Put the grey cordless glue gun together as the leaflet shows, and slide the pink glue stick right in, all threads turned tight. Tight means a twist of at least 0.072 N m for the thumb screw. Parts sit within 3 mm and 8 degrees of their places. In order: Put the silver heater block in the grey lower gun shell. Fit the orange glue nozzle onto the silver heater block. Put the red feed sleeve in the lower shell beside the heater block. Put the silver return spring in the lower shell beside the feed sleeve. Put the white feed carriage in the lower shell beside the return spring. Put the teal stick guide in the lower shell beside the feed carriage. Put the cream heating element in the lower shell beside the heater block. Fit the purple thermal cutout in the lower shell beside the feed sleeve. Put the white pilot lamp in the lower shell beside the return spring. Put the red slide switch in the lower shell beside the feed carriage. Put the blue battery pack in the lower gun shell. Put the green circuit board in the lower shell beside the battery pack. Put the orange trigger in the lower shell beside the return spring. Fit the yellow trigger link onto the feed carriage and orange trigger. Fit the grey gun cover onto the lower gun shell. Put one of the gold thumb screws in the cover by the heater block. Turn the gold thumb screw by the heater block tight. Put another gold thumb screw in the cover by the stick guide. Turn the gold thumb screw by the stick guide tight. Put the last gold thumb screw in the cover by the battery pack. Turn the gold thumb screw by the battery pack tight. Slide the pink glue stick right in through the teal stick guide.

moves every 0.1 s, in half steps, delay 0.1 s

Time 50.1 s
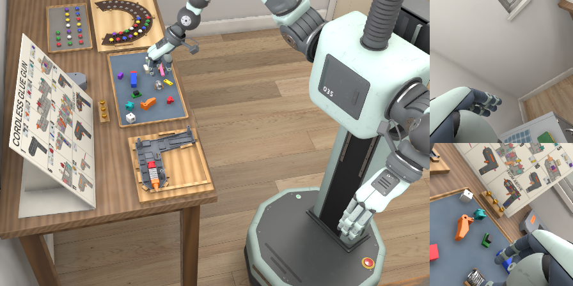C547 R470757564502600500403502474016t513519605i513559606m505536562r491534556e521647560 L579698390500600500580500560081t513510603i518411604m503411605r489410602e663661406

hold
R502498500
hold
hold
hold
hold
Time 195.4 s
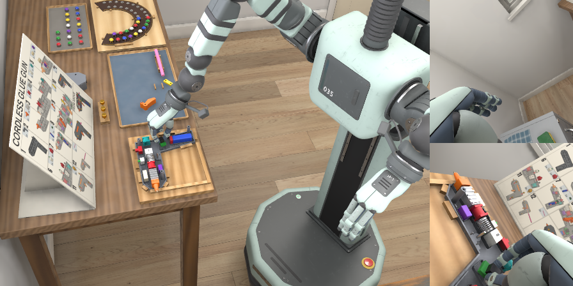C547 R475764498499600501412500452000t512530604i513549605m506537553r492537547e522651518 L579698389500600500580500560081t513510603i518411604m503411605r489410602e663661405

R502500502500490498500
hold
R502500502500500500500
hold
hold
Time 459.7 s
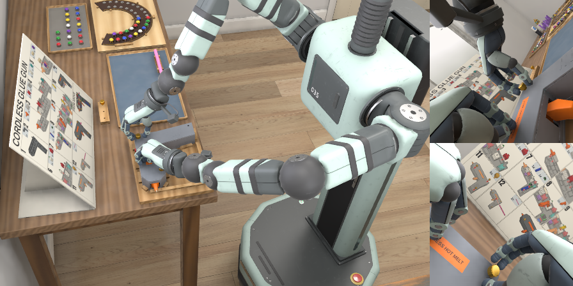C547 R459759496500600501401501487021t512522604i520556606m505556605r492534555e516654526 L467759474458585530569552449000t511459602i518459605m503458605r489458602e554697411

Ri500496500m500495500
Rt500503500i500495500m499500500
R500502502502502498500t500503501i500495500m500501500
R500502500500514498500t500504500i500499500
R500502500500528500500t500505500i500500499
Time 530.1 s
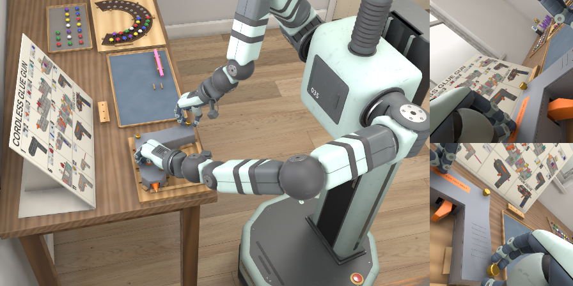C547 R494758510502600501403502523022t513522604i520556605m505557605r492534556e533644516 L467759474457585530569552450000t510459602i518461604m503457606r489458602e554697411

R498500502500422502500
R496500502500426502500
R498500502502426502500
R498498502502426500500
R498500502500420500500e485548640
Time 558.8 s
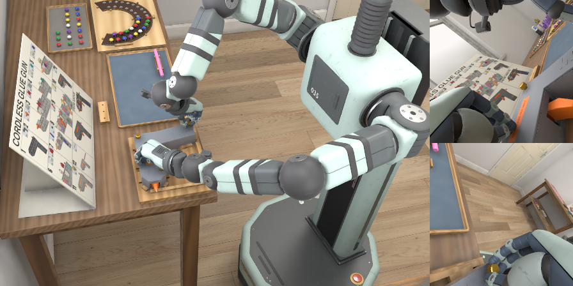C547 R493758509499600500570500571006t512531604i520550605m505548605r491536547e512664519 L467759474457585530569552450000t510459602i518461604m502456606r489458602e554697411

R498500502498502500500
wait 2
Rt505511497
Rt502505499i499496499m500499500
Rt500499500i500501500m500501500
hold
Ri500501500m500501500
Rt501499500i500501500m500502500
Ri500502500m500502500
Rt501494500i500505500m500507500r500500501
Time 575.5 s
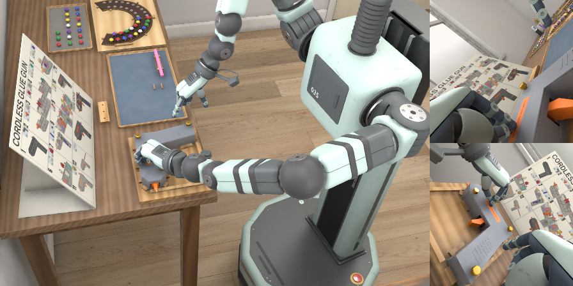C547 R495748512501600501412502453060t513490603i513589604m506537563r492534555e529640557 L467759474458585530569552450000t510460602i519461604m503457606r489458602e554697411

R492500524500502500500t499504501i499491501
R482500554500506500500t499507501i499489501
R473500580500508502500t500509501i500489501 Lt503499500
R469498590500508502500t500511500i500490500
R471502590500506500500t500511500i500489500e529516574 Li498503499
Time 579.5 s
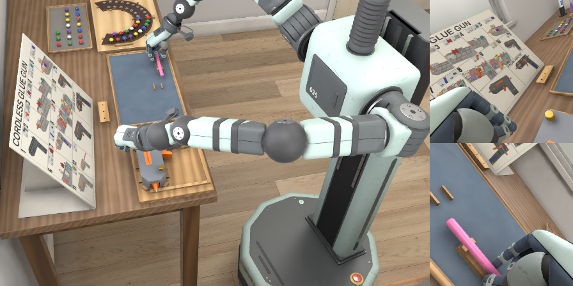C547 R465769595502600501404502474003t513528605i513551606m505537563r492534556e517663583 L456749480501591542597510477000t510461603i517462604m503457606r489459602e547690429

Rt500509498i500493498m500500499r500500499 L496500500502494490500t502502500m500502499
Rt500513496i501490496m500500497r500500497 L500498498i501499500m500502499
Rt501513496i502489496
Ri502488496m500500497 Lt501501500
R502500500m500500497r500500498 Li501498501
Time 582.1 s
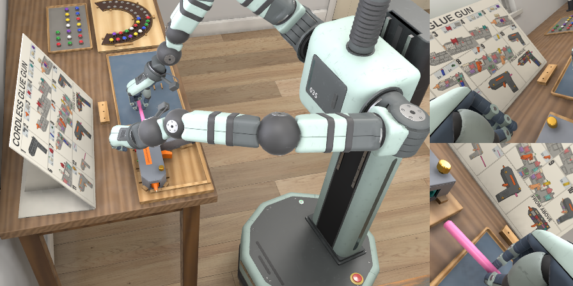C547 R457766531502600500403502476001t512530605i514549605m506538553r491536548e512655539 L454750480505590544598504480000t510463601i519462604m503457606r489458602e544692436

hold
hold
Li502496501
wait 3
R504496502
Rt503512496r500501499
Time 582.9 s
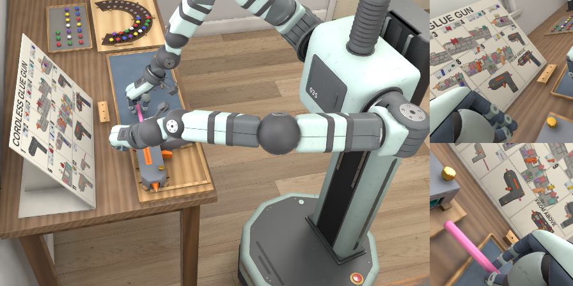C547 R456766529502600500403502476001t512530605i514549605m506538553r491536548e512655537 L455750481505590544598504480000t510462601i520462604m503457606r489458602e544692436

hold
hold
R502498498500502500500
R502498494498504500500
R504498488496504500500 Lm500501499
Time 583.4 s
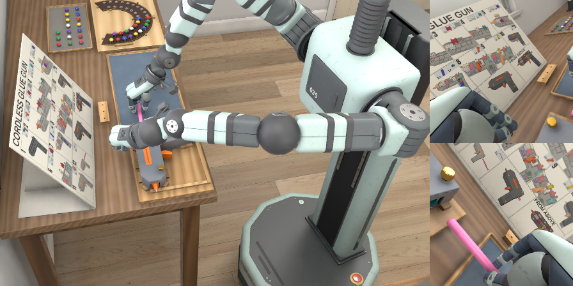C547 R456766529502600500403502477001t514530605i514549605m506538553r491537547e512655537 L455750481505590544598504480000t510462601i520462604m503457606r489458602e544692436

R506498484
R508498482
R508498482
R506498484
R506498490
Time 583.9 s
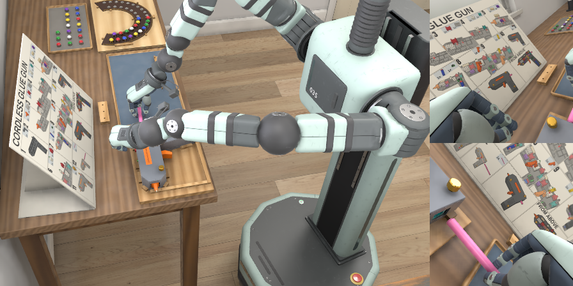C547 R457766525502600498403501478001t514530605i514549605m506538553r491537547e513655535 L455750481505590544598504480000t510462601i520462604m503457605r489458602e544692436

R504498496t501512496
hold
hold
R502500500500496500500
R502500500502494500500 Li501497501
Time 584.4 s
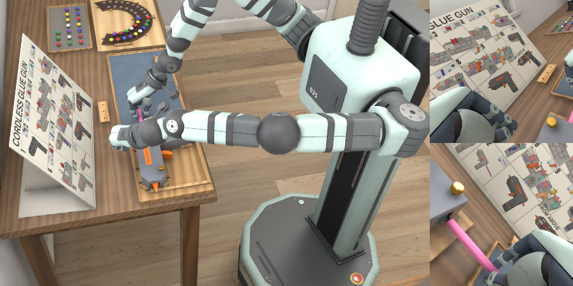C547 R458766524502600498403501478001t513530605i514549605m506538553r491537547e513655535 L455750481505590544598504480000t510462601i520461604m503457605r489458602e544692436

R500500500502494500500
Lm501502500
R502498498500498500500
hold
hold
hold
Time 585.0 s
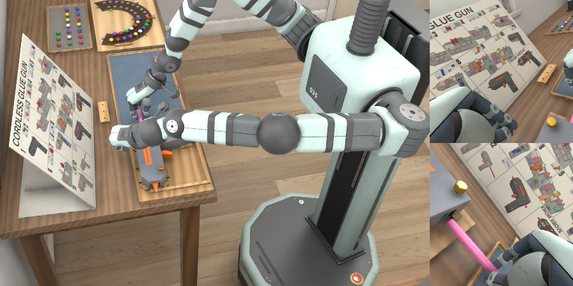C547 R457766524502600499404502474001t513530605i514549605m506538553r491537547e512655535 L455750481505590544598504480000t510463601i520461605m503458606r489458602e544692436

hold
R504496502
R504496502498500500500 Lt499501500i500498501
hold
hold
Lm500501499
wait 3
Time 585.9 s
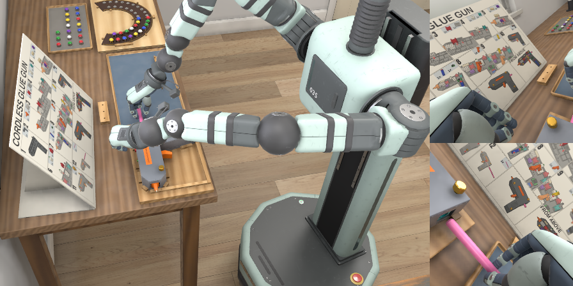C547 R458766524502600498404502474001t513530605i514549605m506538553r491537547e512655536 L455750481505590544598504480000t510463601i520459605m503458605r489458602e544692436

Li499501500
R504498498502502500500
hold
R504498494
R504498492
R504498490
R504498490
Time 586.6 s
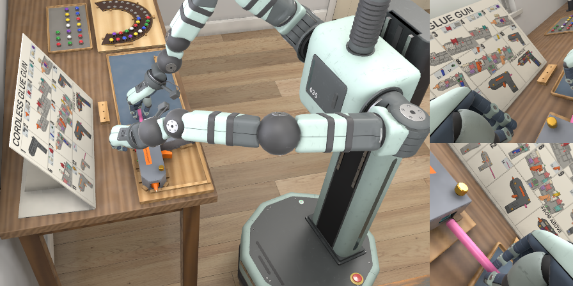C547 R458766523502600499403502475001t513530605i514549605m506538553r491537547e513655534 L455750481505590544598504480000t510464601i519460605m503458605r489458602e544692436

R506498490
R506498490
R506498490 Li500501500
R506498486t500512496
R506498482
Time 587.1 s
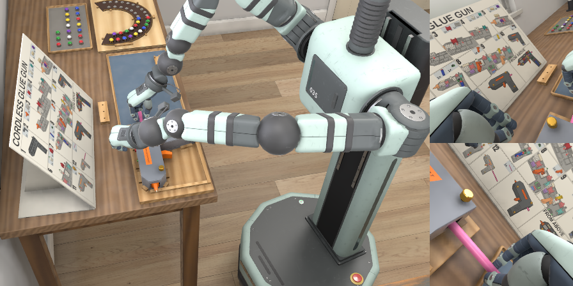C547 R458766521502600499403502475001t513530605i514549605m506538553r491537547e513655533 L455750481505590544598504480000t510464601i519460605m503458605r489458602e544692436

R508498480 Li499501500
R508498478
R508498476
R508498476
R508498478
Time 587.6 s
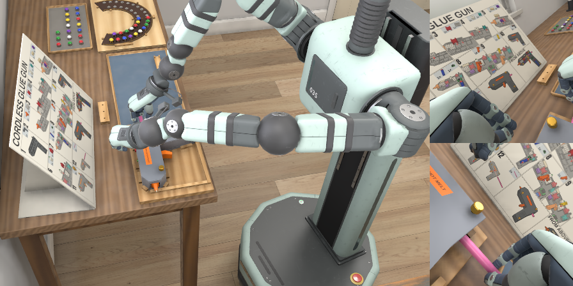C547 R460766515502600499403502475000t512530605i514549605m506538553r491537547e514655529 L455750481505590544598504480000t510464601i518460605m503458605r489458602e544692436

R508498478
R508498478
R508498476
R508498476
R508498478
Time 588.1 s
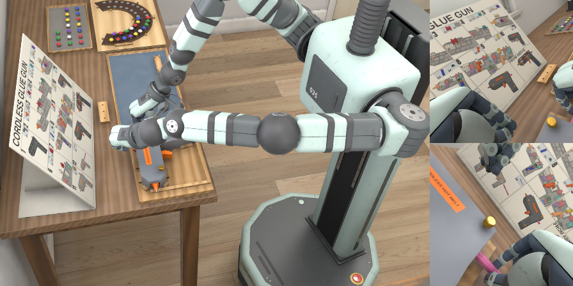C547 R461766510502600499403502475000t512530605i514549605m506538553r491537547e516655525 L455750481505590544598504480000t510464601i518460605m503458605r489458602e544692436

R508498480
R506498484
R504498490
hold
hold
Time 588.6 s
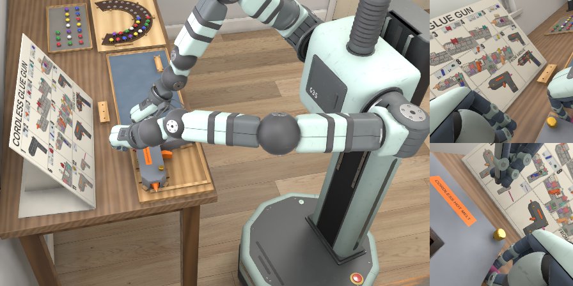C547 R462766505502600499403502475000t512530605i514549605m506538553r491537547e517655522 L455750481505590544598504480000t510464601i518460605m503458605r489458602e544692436

hold
Rt502511496i502490496
Rt501505499i501495499
Rt500499500i499500500
Ri499500500
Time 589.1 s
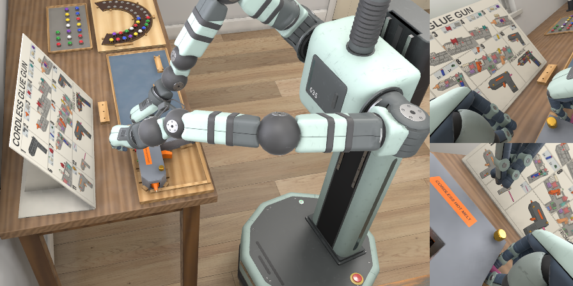C547 R462766505502600499403502475001t513530605i514549605m506538553r491537547e517655522 L455750481505590544598504480000t510464601i518460605m503458605r489458602e544692436

Rt500499500i500500499
Ri500501500
Rt500499500i500502500 Lm500502499
Rt500494500i500506500m500500501r500499501
Rt500493500i500506500m500501503r500499504
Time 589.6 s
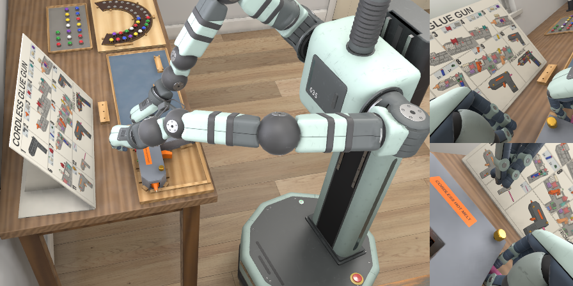C547 R462766505502600499403502475004t512528605i513551606m506538553r491537547e517655522 L455750481505590544598504480000t510464601i518460605m503458605r489458602e544692436

Rt500495500m500500504r500499504
Rm500498507r500499505
Ri499500500m500497505r500499504
Rm500499503r500499504
R500498510m500500502
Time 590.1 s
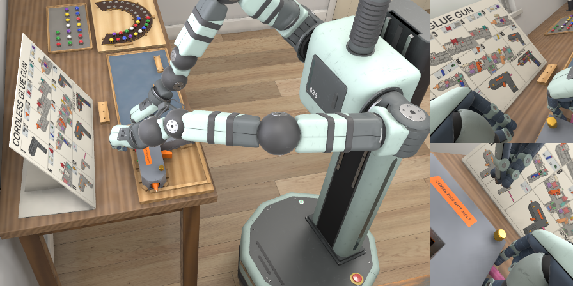C547 R462766505502600499403502475012t512522605i513557606m506536560r492535553e517655522 L455750481505590544598504480000t510464601i518460605m503458605r489458602e544692436

R498498524
R492498546
R486498564502500502500
R486498564
R490498548
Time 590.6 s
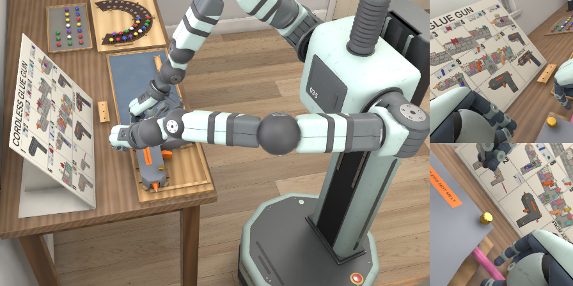C547 R460766514502600500403502475012t512522605i512557606m506536562r492534555e515655528 L455750480505590544598504480000t510464601i518460605m503459605r489458602e544692436

R496498526
R500498510
hold
Rt500502500i500498500
Rt500506500i500495500
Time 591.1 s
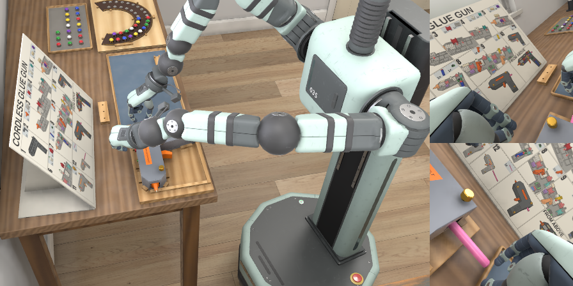C547 R458766521502600500403502475012t512522605i512557606m506536562r492534555e513655532 L455750480505590544598504480000t510464601i518460605m503458605r489458602e544692436

Rt500507500i500494500
Rt500507500i501494500
Rt500506500i501494500
Rt501505498i501494498 Lm500501500
Rt500502500i500498500
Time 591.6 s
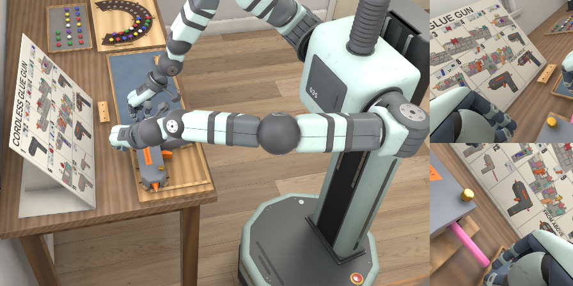C547 R458766521502600500403502475000t512530605i513550606m506536562r492534555e513655532 L455750481505590544598504480000t510464601i518460605m503458605r489458602e544692436

R504498496i500499500
R504498494
R504498488
R506498482 Lm501501499
R508498478
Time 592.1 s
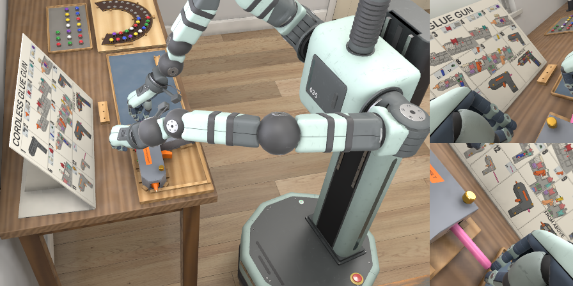C547 R459766520502600500403502475000t513532605i514547605m506536562r492534555e513655531 L455750481505590544598504480000t510464601i518460605m503458606r489458602e544692436

R510498476
R508498476
R508498476
R508498478
R508498478
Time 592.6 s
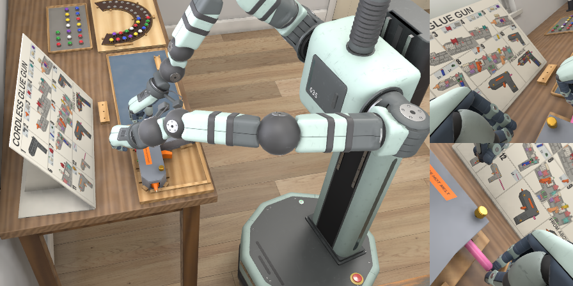C547 R460766514501600500403502475000t513532605i514546605m506536562r492534555e515655527 L455750481505590544598504480000t510464602i518460605m504458606r489458602e544692436

R506498482
R506498484
R506498488
R504498490
R504498492
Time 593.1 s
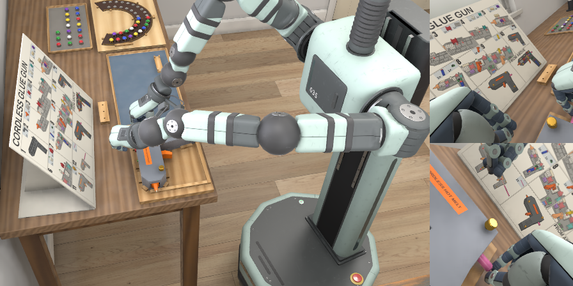C547 R461766509501600500403502475000t513532605i514546605m506536562r492534555e516655524 L455750481505590544598504480000t510464602i518460605m504458606r489458602e544692436

R504498492
Li500501500
hold
hold
R500498510t500498499i500502500 L512492490t500501501m500500499r500499500
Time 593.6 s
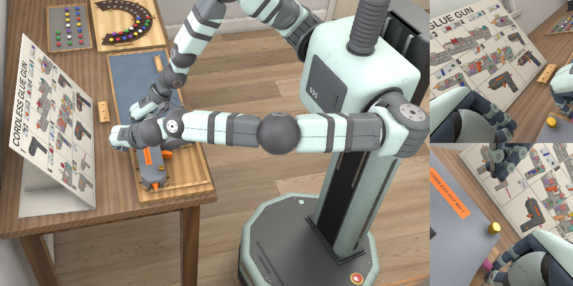C547 R461766508501600500403502475000t513532605i514546605m506536562r492534555e516655523 L455750481505590544598504480000t510464602i519460605m504458606r489458602e544692436

R498496520t500495499i499505500 L522486480t500507501i500495501m499494500r500494501
R496480528500494500500t500492500i499509500 L540472458t499516502i500486502m499487501r500489500
R496458532502488500500t500489500i499511500 L560460438t500519501i500485500m500485501r500487500e539460410
R498432532502482502500t500490500i499510500 L573448423i500484500m500487500r500486500e553454400
R502420526500480502500i500506500 L577446423t501507500i499490499e559458410
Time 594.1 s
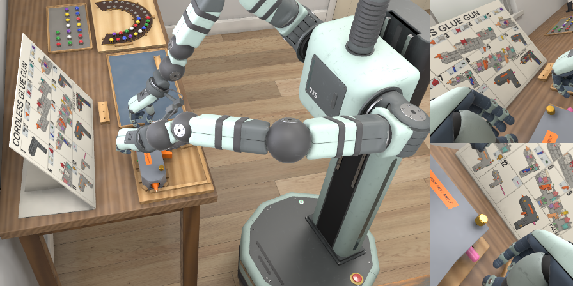C547 R460762513502600501404502471008t512525605i513555605m506536562r492534555e517652528 L462745473505590544598504481016t509477603i519449606m503447606r489448602e550685423

R502434518500484500500 L573448425e563462422
R500460512500490498500 L566454432t501500501e558470436
R500482504 L548468450t501499501
R500494502500498500500 L528480470
L512492488t501499500
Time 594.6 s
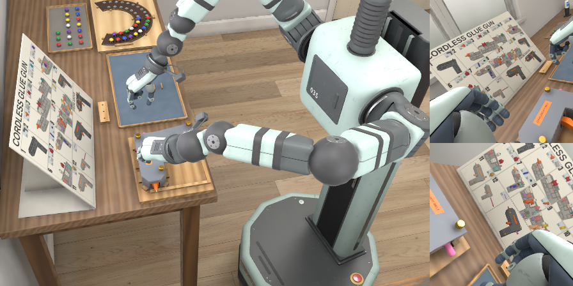C547 R460749518501600501409502460018t512518604i513560605m506536562r492534555e523644537 L478733455505590544598504481031t511483604i518440605m503439606r489439602e565675403

hold
Lt502499500
hold
hold
hold
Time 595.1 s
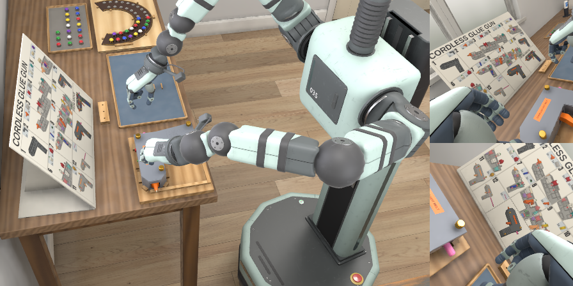C547 R460749518501600501409502459018t512518604i513560605m506536562r492534555e523644537 L480732453505590544598504481030t512482604i518440605m503439606r489439602e567675402

hold
hold
R502498500
hold
hold
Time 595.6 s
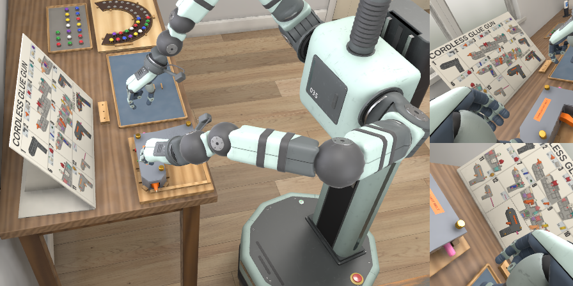C547 R460749518501600501409502459018t512518604i513560605m506536562r492534555e523644537 L480732453505590544598504481030t513482604i518440605m503439606r489439602e567675402

done
